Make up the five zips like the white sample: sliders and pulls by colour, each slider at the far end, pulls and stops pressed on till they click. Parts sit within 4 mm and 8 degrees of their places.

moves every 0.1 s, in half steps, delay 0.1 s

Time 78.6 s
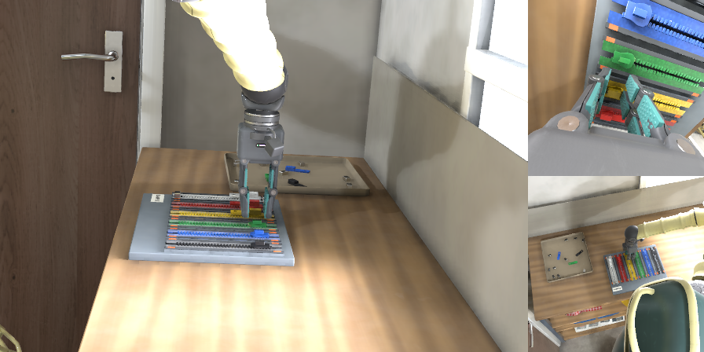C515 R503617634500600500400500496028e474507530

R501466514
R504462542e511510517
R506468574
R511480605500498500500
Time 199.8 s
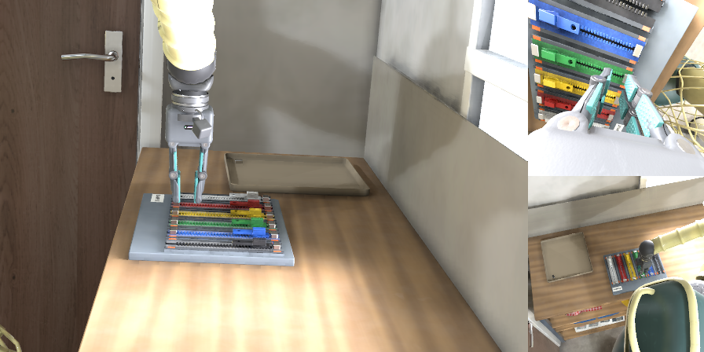C515 R474609633500600500400500491024e467500521

R523498632500490500500
R523498632500490498500
R525498632500490498500
R525498632500490500500e558550615
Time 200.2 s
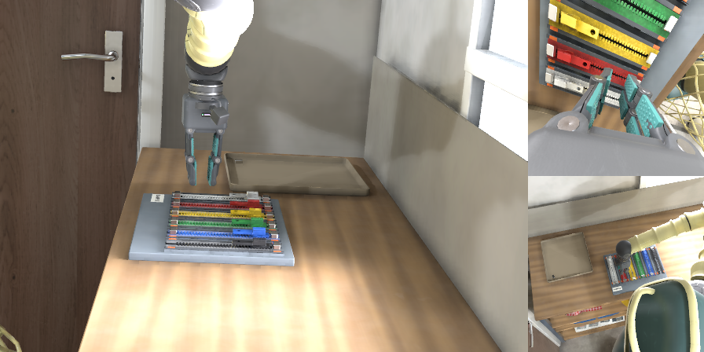C515 R479609662500600500401500483024e483512545

R525498632500492500500e550548616
R523500632502492500500e544540619
R523498632502490498500e538536621
R525498632500490498500
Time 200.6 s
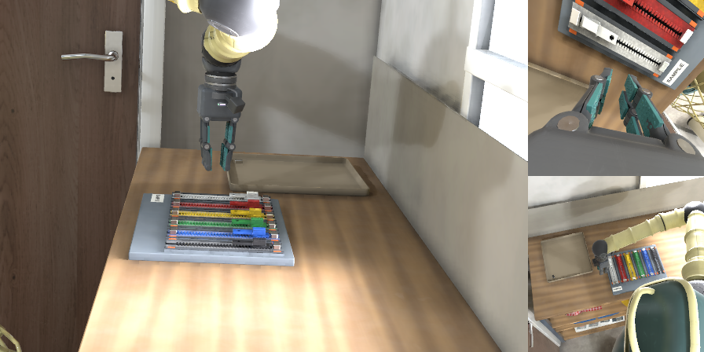C515 R484609687499600500403499477024e493522571

R525498632500490498500
R523500630502490498500e521520623
R523500630502490498500e512520621
R523500630502492500500e507518624
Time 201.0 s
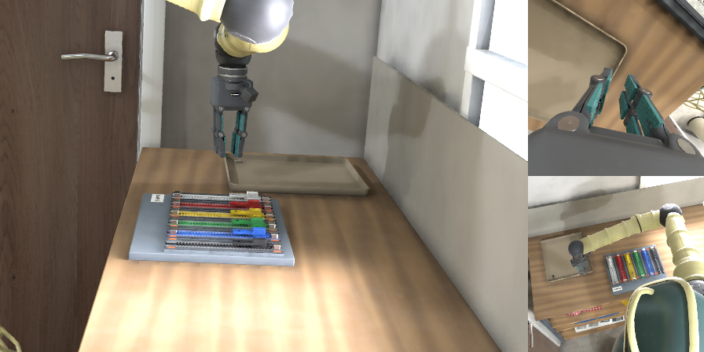C515 R490609719500600499405499469024e497526599

R525504630502492500500e501516624
R525512624502492498500
R521520605
R515528581
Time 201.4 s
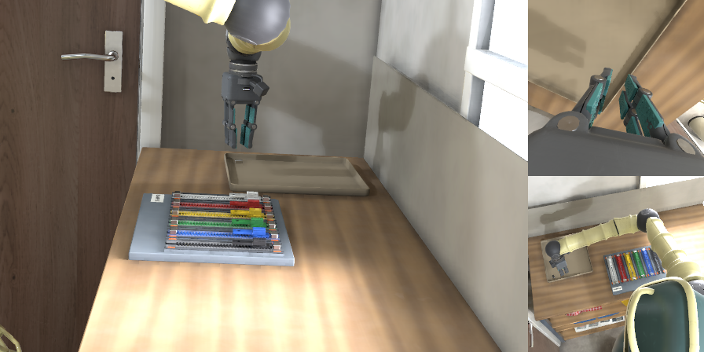C515 R495611742499600499406499466024e497529624

R510532549
R506532522
R502522504
hold
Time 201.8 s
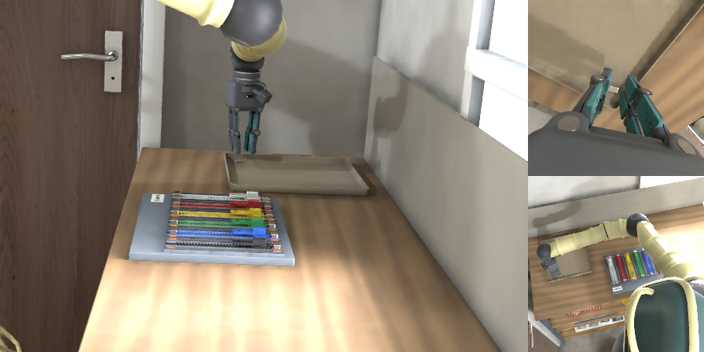C515 R496617749500600500406500466024e495531632

hold
R500500498500500500500
R500500500
R500506500
R500514500e494514501
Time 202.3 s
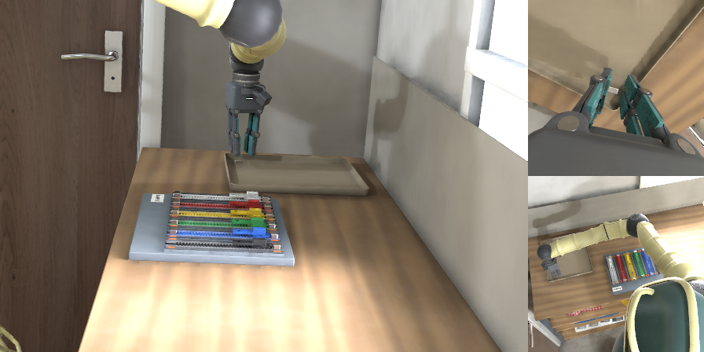C515 R496618749500600500406500466024e495532632

R498522500500498500500
R500524500
R500520500
R500512498
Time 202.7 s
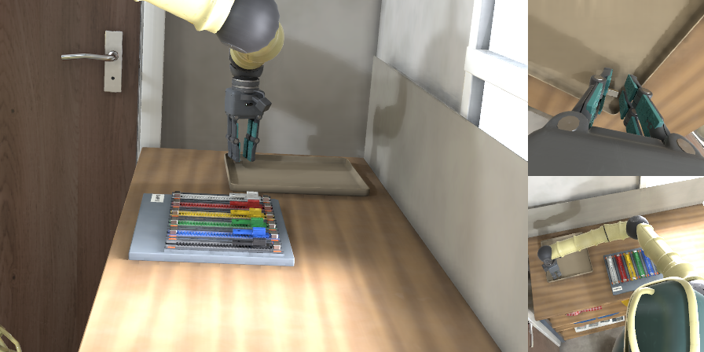C515 R496623749500600500406500465024e493534633

R500506500
R500502500
R498502500
R500500500500500500476
